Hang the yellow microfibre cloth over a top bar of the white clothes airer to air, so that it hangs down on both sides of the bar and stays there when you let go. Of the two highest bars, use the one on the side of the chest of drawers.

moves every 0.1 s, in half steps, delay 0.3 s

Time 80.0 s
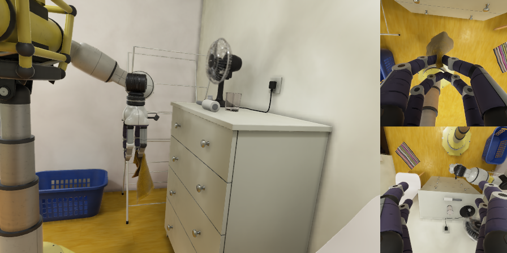C510 R462401495500600500458500591202t529383735i529616735m471616735r471384735e426367394 L442586525500600500541500409002t530502730i529475731m471491736r471509736e421509641

R503526468506484494500e485502440 L506442498501502497500
R504534459510480493500e491516419 L508426498503502497500
R504544446514474491500 L511408496503502495500
R506550439514470491500 L514396498503504497500
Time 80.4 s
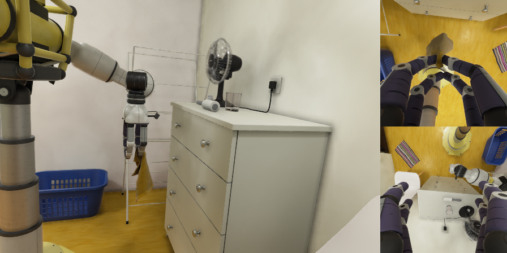C510 R462403494501600501455500589202t529383735i529616735m471616735r471384735e425367392 L443583526500600500541500409002t530502730i529475731m471491736r471509736e421508641

R506554437514470491500 L516390497503504497500
R506554437514470491500 L515386495503504497500
R508554437514470491500 L513386496505504496500
R508554437514468491500 L514386498505504496500
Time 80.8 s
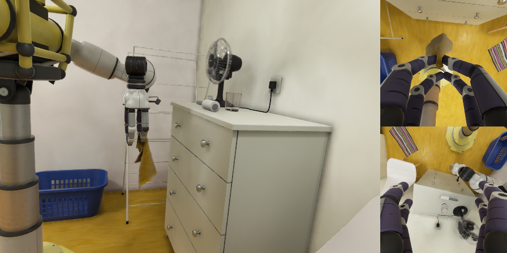C510 R463412484507599509439497579202t529383735i529616735m471616735r471384735e424373373 L445565525504600500539499408002t530502730i529475731m471491736r471509736e426499641

R506554437515468493500 L515388500503504497500
R506554437515468493500 L516386499503504497500
R508552437514470491500 L515388500505502496500
R508554439514470491500 L515388500505502496500
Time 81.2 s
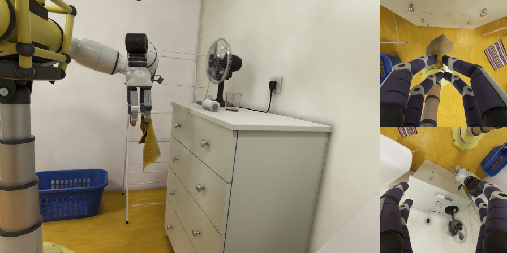C510 R464423472512597522422495562202t529383735i529616735m471616735r471384735e424388350 L448541525508600502537499407002t530502730i529475731m471491736r471509736e431485638

R508556439512470492500 L516386503503502497500
R507552441512472492500 L516390503503504497500
R507546450510476493500 L516388505503502497500e510430478
R503536457509482495500 L516388503
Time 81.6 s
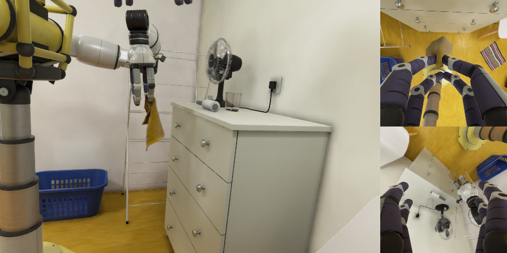C510 R466433461512594533410496544202t529383735i529616735m471616735r471384735e419407330 L451520525511599503535499406002t530502730i529475731m471491736r471509736e435470635

R504524472506488498500 L517388507503500497500e502414487
R503516482502492499500 L518388509e496400493
R502506493500496500500 L516386510503500497500e488390502
L516386512503500497500e484392501
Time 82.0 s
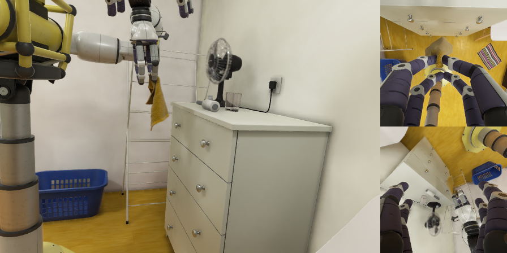C510 R467444449510589545403500523202t529383735i529616735m471616735r471384735e412422317 L454493526514599504533499406002t530502730i529475731m471491736r471509736e437456632

L517390514503500495500e478400505
L517394520e470398511
L516396531501500496500e454384527
L518400543501500496500e436372543
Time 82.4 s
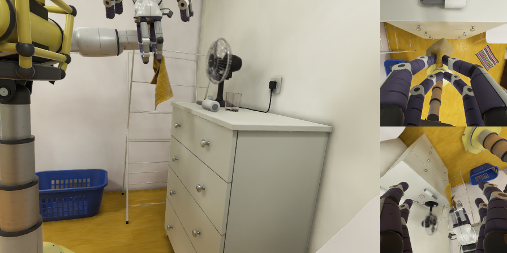C510 R467446447508588547402500518202t529383735i529616735m471616735r471384735e410425315 L458470528516599506533500406002t530502730i529475731m471491736r471509736e435434631

L518404559e419370555
L518414572e412384561
L520426586497500499500e408402567
L518438593e407416565
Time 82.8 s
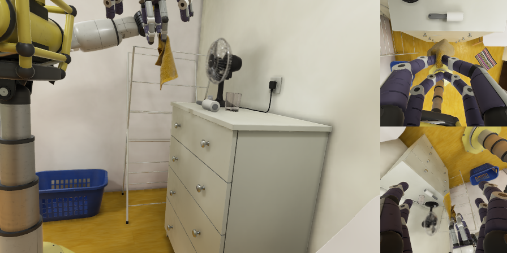C510 R467446447509588546402500519202t529383735i529616735m471616735r471384735e410425315 L462448534518598507533501406002t530502730i529475731m471491736r471509736e426410635

L518448599498500501500e404428561
L518456603498500501500e408440556
L517464608499500503500e416454553
L516470610e432472551
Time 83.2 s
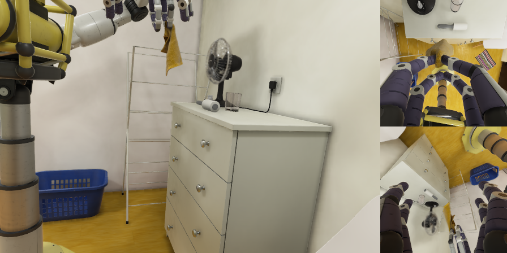C510 R467446447509588546402500519202t529383735i529616735m471616735r471384735e410425315 L466432551517598507533501406002t530502730i529475731m471491736r471509736e407388648

L516472610500498500500e450496549
L516474606501498502500e456498541
L517480593e458490528
L513482574503500501500e469490520
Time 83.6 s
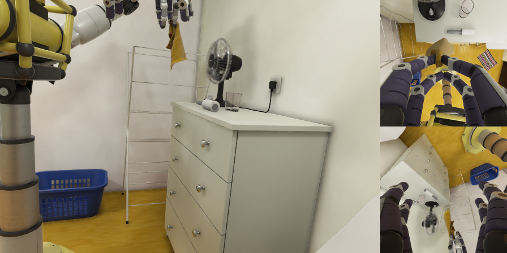C510 R467446447509588546402500519202t529383735i529616735m471616735r471384735e410425315 L469424573515599505533500405002t530502730i529475731m471491736r471509736e391379659

L505488551e483498514
L504492532
L502498514
hold
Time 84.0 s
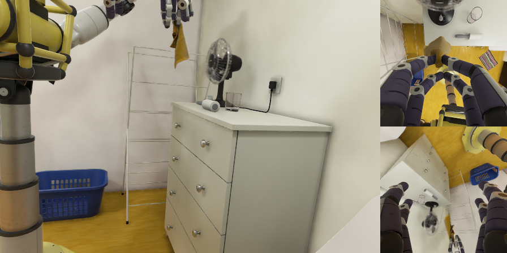C510 R467446447509588546402500519202t529383735i529616735m471616735r471384735e410425315 L472419593513599503533499406002t530502730i529475731m471491736r471509736e382379667

hold
hold
hold
hold
